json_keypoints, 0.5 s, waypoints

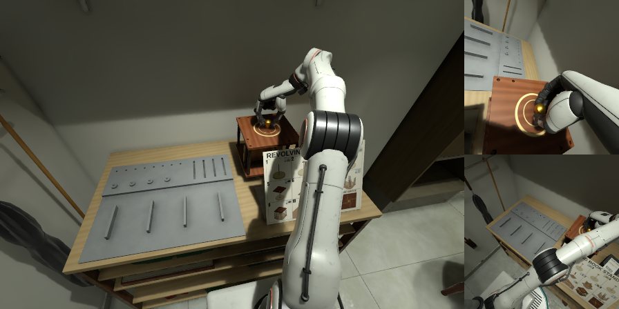R 724 -164 1083, -1 0 -100, 59 81 -1, 22, tips 21 46 176, 34 89 178, 9 89 177, -14 57 90, -30 56 82. Base. Camera 25 139 1568, 72 -14 -67, -19 -98 0
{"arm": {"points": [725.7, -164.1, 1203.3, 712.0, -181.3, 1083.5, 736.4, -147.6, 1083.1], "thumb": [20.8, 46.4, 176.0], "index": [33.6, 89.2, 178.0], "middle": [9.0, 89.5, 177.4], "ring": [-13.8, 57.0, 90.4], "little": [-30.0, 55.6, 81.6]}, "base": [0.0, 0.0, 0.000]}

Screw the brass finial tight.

{"arm": {"points": [723.5, -162.2, 1204.2, 710.2, -165.9, 1084.2, 736.0, -159.4, 1084.1], "thumb": [22.9, 58.2, 172.5], "index": [32.5, 82.4, 176.1], "middle": [8.8, 82.8, 174.8], "ring": [-14.1, 58.1, 82.5], "little": [-29.7, 57.7, 75.0]}}
